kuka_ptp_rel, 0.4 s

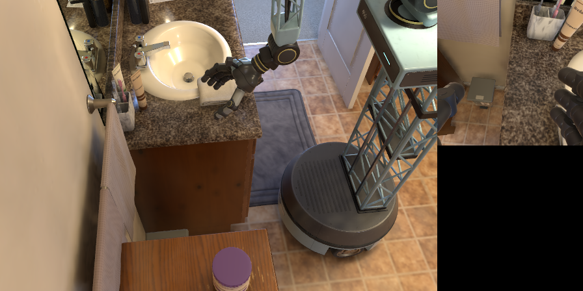R joints -9 46 -1 138 6 -51 89, 659 93 211, 73 1 -68, 6 -100 5, 118, tips 0 -72 176, 30 69 178, 0 70 178, -30 69 178. Torso joints 819. Camera 739 998 1177, -6 -59 -81, -99 10 -1

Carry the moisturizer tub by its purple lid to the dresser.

PTP_REL {A1 6.29, A2 9.73, A3 -2.04, A4 -2.51, A5 -4.82, A6 -10.85, A7 3.98}
